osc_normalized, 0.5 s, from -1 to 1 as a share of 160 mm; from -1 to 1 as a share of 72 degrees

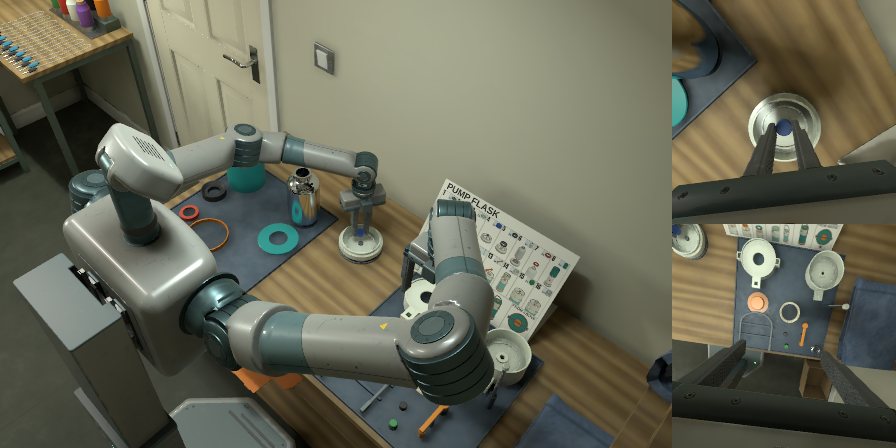R 436 -417 389, 0 0 -100, 0 -100 0, 128. L 713 17 68, 0 0 -100, 87 -49 0, 26. Base. Camera -221 -744 1393, 50 46 -73, 69 -72 1

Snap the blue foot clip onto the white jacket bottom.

[0.000, 0.000, 0.000, 0.000, 0.000, 0.000, -1.00, -0.029, -0.048, -0.056, -0.005, -0.003, 0.000, 1.00, 0.000, 0.000, 0.000]
